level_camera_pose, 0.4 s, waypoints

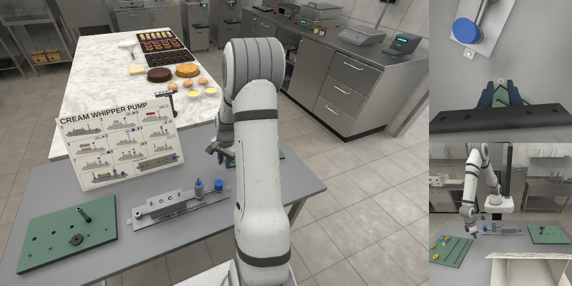R 42 664 582, 0 100 0, -81 0 59, 26. Base. Camera 715, 0 68 73, 100 0 0
R510666396500600500419500559026 B500500500

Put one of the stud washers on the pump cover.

R512670397500600500420500560026
